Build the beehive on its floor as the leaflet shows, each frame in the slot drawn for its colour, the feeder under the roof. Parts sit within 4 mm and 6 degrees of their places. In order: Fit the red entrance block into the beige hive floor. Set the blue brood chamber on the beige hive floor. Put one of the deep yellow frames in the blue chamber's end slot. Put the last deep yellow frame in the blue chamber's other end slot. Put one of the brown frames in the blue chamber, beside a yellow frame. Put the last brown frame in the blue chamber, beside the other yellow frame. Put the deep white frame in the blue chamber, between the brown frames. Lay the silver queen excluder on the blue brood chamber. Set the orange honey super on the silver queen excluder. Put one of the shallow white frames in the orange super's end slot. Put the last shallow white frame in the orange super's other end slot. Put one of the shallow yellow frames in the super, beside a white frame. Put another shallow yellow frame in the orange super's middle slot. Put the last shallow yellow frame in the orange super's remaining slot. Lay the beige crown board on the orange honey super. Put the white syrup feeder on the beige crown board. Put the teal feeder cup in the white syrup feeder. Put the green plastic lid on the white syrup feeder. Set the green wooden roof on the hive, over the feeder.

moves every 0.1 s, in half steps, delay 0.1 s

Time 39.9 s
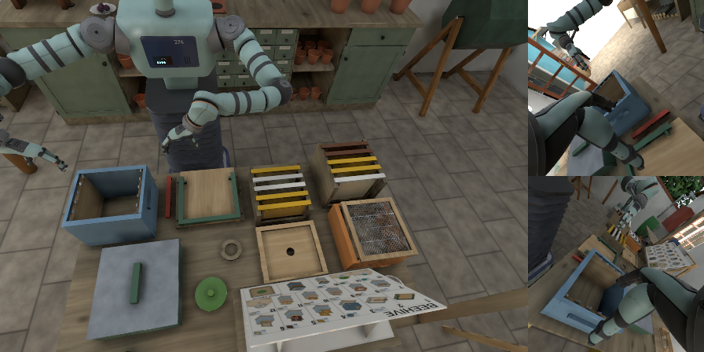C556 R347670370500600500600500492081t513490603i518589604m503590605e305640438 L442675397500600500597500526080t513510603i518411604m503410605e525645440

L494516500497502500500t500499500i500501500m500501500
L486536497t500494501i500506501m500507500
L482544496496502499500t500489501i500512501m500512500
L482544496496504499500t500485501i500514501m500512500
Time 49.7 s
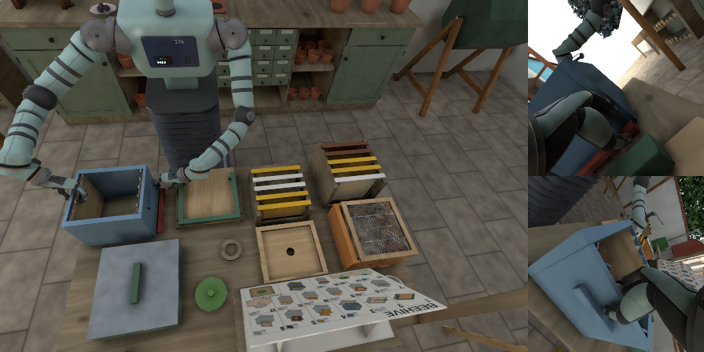C556 R353708361504595471599500516016t513527603i518555605m503555604e315665439 L414737394461592494591539514029t512482604i518440605m504440605e494689455

R490488502
R483486500 L500496500499500499500m500499500
R479486499 L500496492496498493500m500501500
R477490500 L498494482490496487500
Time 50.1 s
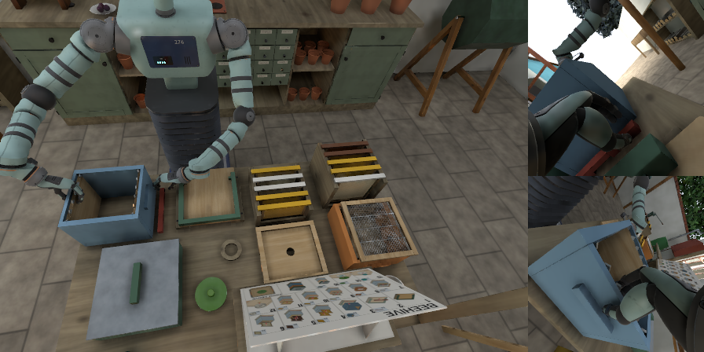C556 R349708361505595471599500516016t513526603i518554605m503555605e314664439 L414737393464593493592537514030t512482604i518440605m503439605e494688454

R477492500 L498492470484496482500m500501500
R480492500 L498490465483496478500
R487490502 L497490463481494476500
R494494503 L497492463481494476500
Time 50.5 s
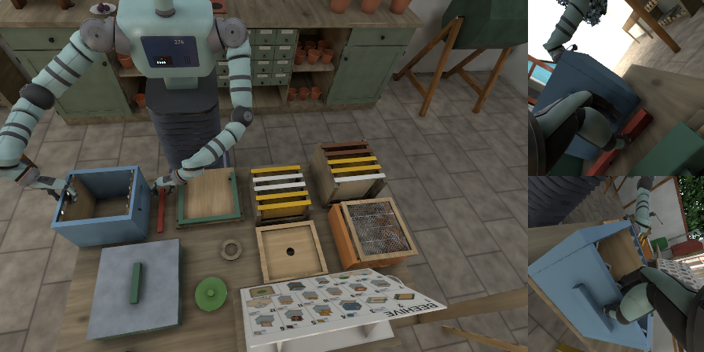C556 R345708360505595471599500516016t513526604i518554605m503555605e314663439 L413736385479596480596524514029t512482604i518440605m503440605e492683449

R497496503 L497492463480494478500
L497490466481496479500
L497492475486496483500
R501492504 L498494482490496487500
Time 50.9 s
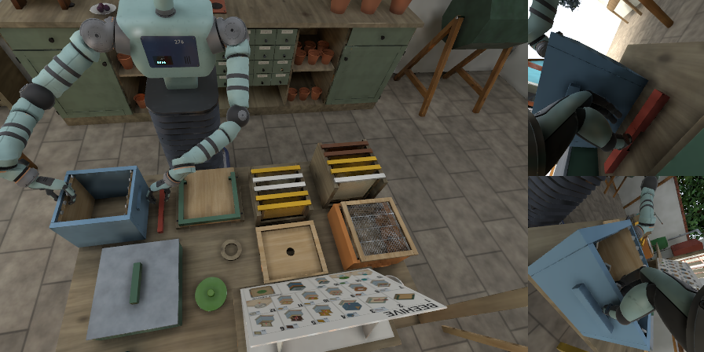C556 R345708360505595470599500516016t513526604i518554605m503555605e314663439 L413735377495594467598510515029t512482604i518440605m503440605e487679444

L500496492
L500494500497500497500
hold
L503496503
